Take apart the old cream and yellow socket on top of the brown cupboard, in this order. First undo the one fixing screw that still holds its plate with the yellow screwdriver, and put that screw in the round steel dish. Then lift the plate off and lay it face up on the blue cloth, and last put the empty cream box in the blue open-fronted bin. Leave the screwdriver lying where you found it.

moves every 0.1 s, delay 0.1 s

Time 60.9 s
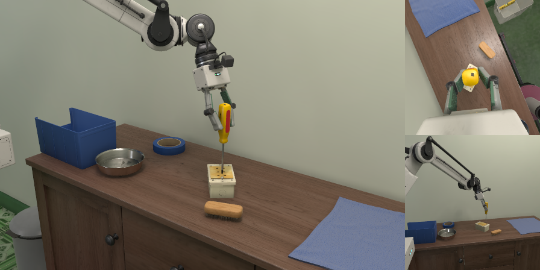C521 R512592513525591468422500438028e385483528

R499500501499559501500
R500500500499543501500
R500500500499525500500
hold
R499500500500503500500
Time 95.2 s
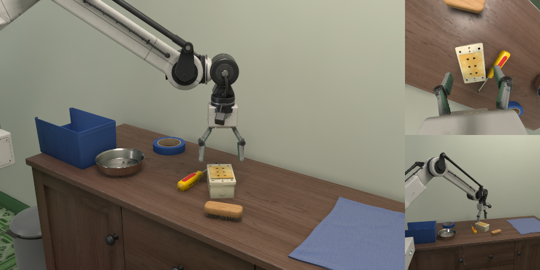C521 R512620524500600500400500495095e401501524

hold
hold
R500504500
R500509500500500500497
R500516500
R500521500
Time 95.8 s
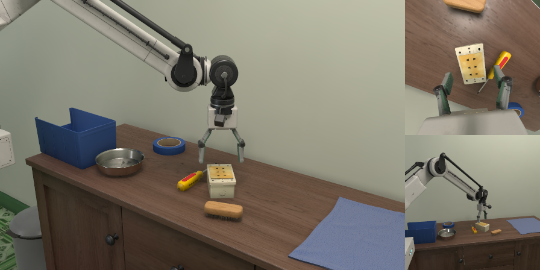C521 R512622524500600500400500495093e401501524

R500523500500500500497
R501522500500500500496
R500517500
R500513500
hold
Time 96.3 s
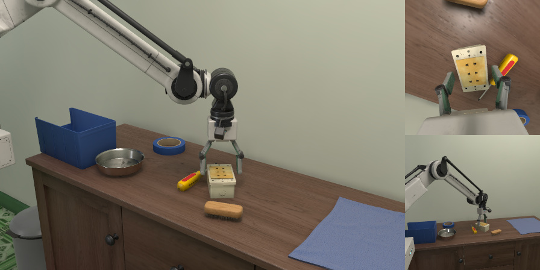C521 R512630524500600500400500495088e404506524

hold
hold
R500500500500500500460
R500500501500500500460
R500500501500500500460
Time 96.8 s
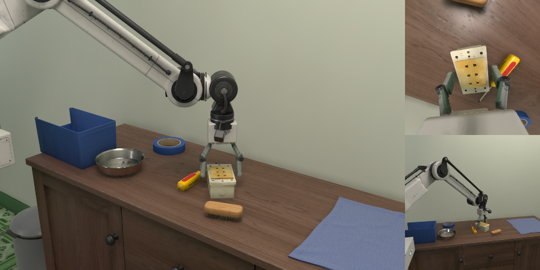C521 R512632524500600500400500495082e405507524

R500500500500500500460
R500500500500500500490
R500500500500500500490
R500500500500500500490
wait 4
R500497500
R500493500
R500486500
